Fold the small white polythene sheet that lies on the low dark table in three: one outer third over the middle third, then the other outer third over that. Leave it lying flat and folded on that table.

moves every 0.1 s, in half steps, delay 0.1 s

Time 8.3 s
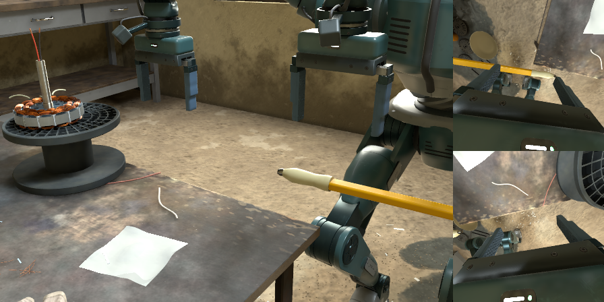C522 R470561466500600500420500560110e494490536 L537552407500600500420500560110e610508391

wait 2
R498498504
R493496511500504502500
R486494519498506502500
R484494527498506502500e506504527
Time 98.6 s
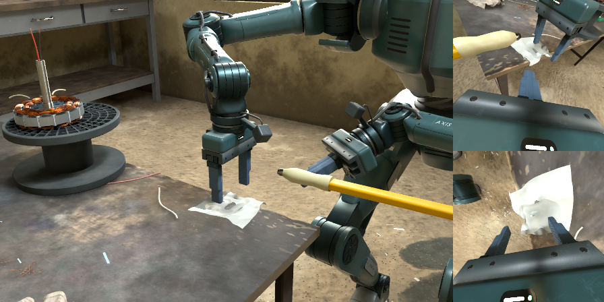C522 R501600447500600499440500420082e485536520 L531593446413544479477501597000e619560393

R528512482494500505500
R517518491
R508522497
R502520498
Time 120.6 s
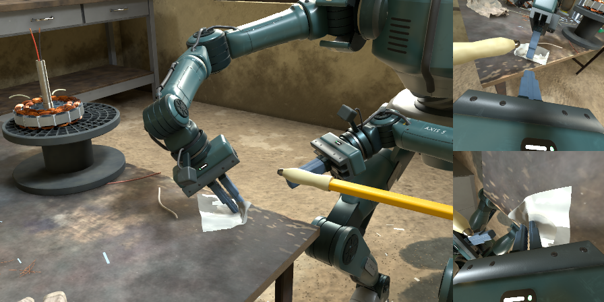C522 R503602435559581501419559497006e489543505 L525593444411535471469501595000e617564397

R494508481493578465500 L464500493495486512500
R493512489490568471500 L468502493495488510500
R495510494490550479500 L472504496497488510500
R494512498493534487500 L474504496497488508500
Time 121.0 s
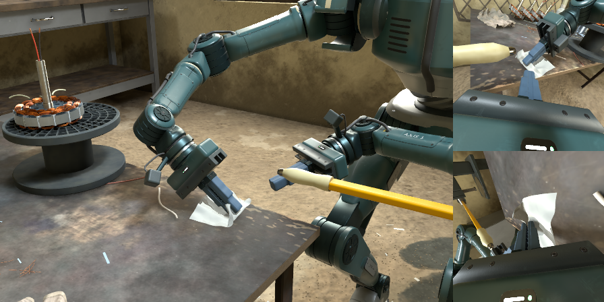C522 R501601432568564463444577531002e488547519 L517593442412526461460501592000e612567404

R498512500497518494500 L482504497498492504500
hold
hold
hold
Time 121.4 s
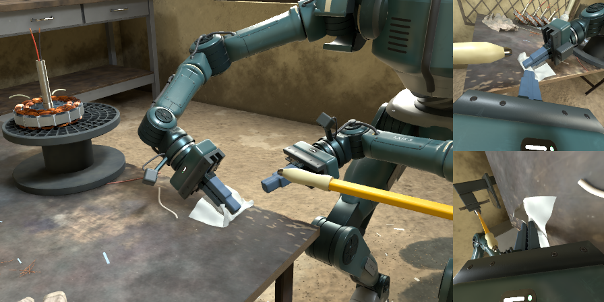C522 R501601431566559453452581534002e489549525 L514593442413523456455501589000e609569408

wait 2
L487502489500500502500e494492498
L473506482498500504500
L471512486498500504500
L476516496498500504500
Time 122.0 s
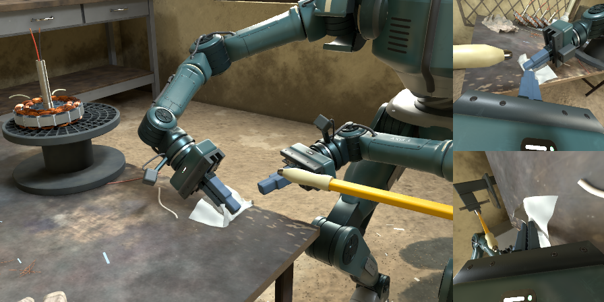C522 R501601431566559453452581534002e489549525 L511594440413521456455501589000e608568408

L482518500
L486520505
L490520505
L494518503
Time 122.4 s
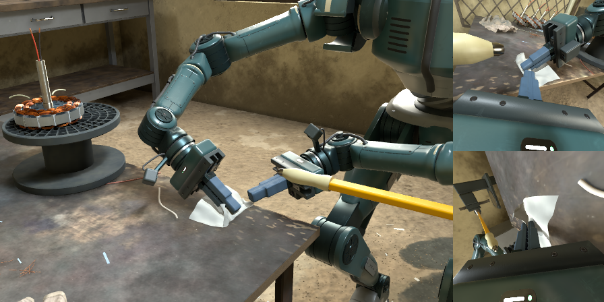C522 R501601431566559454452581534002e489549525 L507597440412519456455501589000e607570411

L498516502
R500510502504500502510 L500512502
R500500502505500506500 L500508500
R498492502511500513519
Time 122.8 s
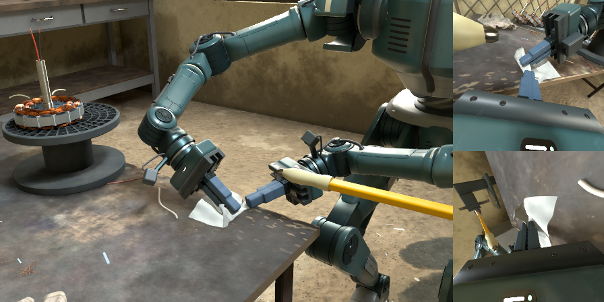C522 R501601431566559454451581534005e489549525 L507600440412519456455501589000e606571413

R494490505520502528500
R489492511529502541516
R485492511536502551500
R485496509541502558509e489450459
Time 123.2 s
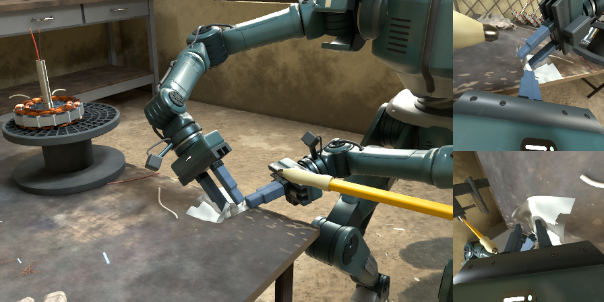C522 R500599432553576462438565544033e487543525 L506601440412519456455501589000e606571413

R492504505541502558500
R496510502538502553500
R498508500523502532500
hold
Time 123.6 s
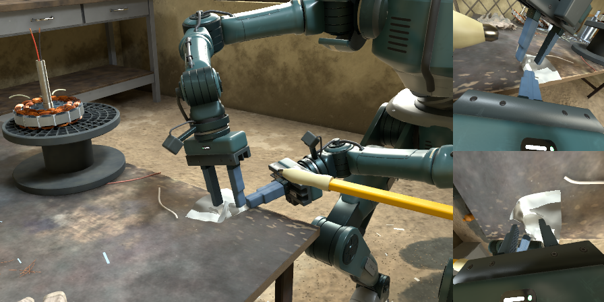C522 R499600433513599490420516558042e486534512 L506601440412519456455501589000e606571413

hold
R500502500500500500500
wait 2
R494498498493504491514
R486498495485508483519
